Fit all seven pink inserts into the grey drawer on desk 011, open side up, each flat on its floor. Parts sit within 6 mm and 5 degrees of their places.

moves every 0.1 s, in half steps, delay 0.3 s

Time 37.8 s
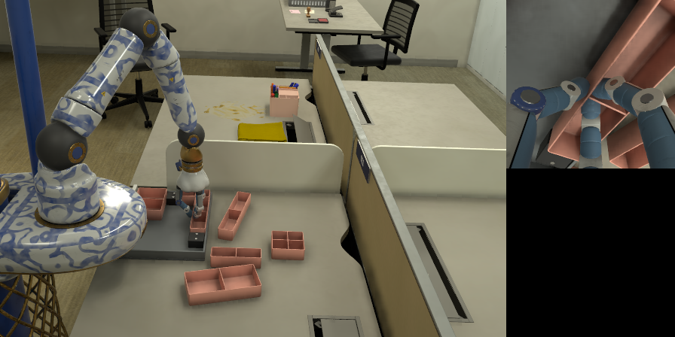C527 R466718606502600501600498503001t500491647i507504646m494504646e437580591

Rt500499500i501501500m499501500
Rt500498500i501501500m498501500
Ri501501500
hold
hold
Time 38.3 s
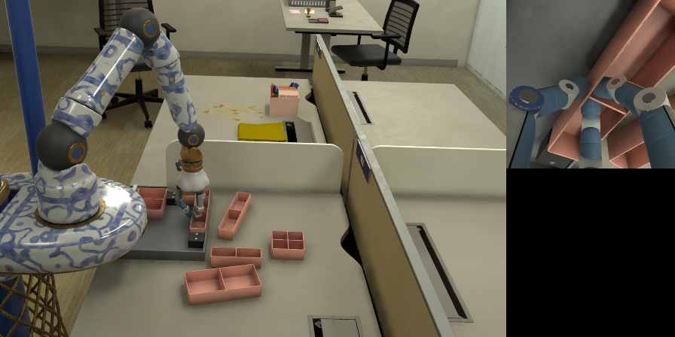C527 R466717606502600501600498503005t500488647i509505647m492505647e437580591

R500498500t500498500i502501500m498501500
R498488500t500493500i506504500m493504500
R500474500t500494500
R509452495500496500500i505503500
R524438484500492500500
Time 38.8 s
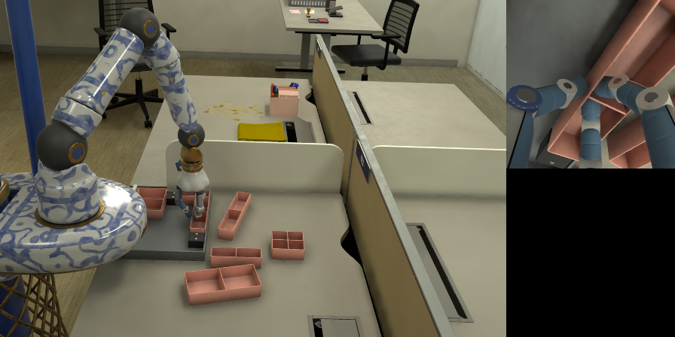C527 R466717606502600501600498503010t500486647i511506646m489506646e436579591

R557446465500478500500
R589464446500462500500i501500500
R609482435498446500500
R611492432498434498500
R611498434498430498500e569522451
